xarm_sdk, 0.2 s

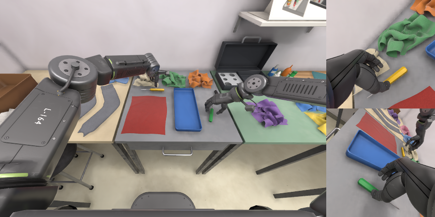R 495 -251 829, 0 0 -100, 36 93 0, 36, tips 13 20 104, 17 70 106, 4 66 105, -10 67 102, -23 69 92. L 704 41 839, -1 0 -100, -100 4 1, 35, tips 13 -20 104, 17 -70 106, 4 -66 105, -10 -67 102, -23 -69 92. Base. Head 0 49. Camera 133 -1 1269, 66 0 -75, 0 -100 0
right.set_servo_cartesian([495.3, -251.1, 829.5, -179.8, 0.1, 158.6])
right.set_gripper_position(376)
right.move_thumb(13.2, 20.0, 103.7)
right.move_index(17.3, 70.3, 106.1)
right.move_middle(3.5, 66.2, 104.6)
right.move_ring(-10.3, 67.4, 102.2)
right.move_little(-22.9, 68.8, 91.5)
left.set_servo_cartesian([704.3, 40.6, 839.5, 179.6, 0.1, -92.5])
left.set_gripper_position(374)
left.move_thumb(13.1, -20.1, 103.8)
left.move_index(17.3, -70.2, 106.1)
left.move_middle(3.6, -66.2, 104.5)
left.move_ring(-10.3, -67.4, 102.1)
left.move_little(-23.2, -69.3, 91.9)
base.move(0.0, 0.0, 0.0)
head.move(0.0, 48.8)

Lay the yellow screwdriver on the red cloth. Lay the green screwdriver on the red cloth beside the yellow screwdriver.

right.set_servo_cartesian([496.8, -248.8, 827.3, -179.9, 0.3, 159.7])
right.set_gripper_position(461)
right.move_thumb(12.5, 11.9, 104.5)
right.move_index(17.2, 69.3, 105.1)
right.move_middle(3.5, 66.5, 105.1)
right.move_ring(-10.3, 67.2, 102.2)
right.move_little(-23.2, 68.4, 91.5)
left.set_servo_cartesian([707.1, 40.8, 836.7, 179.9, 0.1, -92.5])
left.set_gripper_position(410)
left.move_thumb(12.1, -12.1, 104.8)
left.move_index(17.2, -66.2, 105.1)
left.move_middle(3.6, -66.2, 105.5)
left.move_ring(-10.3, -67.1, 102.1)
left.move_little(-22.8, -69.4, 91.9)
base.move(-0.2, 0.1, 0.0)
